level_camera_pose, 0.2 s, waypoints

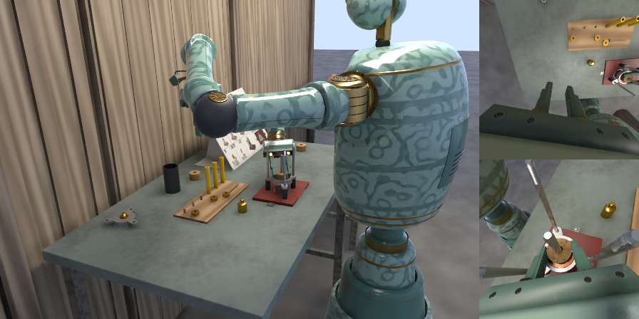R 128 567 1344, 6 71 -70, -100 0 -9, 44. L -110 321 1081, 0 100 0, 68 0 73, 26. Base. Camera 654, -1 36 93, 100 4 0
R532642586506571430400500491044 L473580520500600500568500573026 B500500500

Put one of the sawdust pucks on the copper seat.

R532642586505571430400500492048 L473580520499600501568500573026
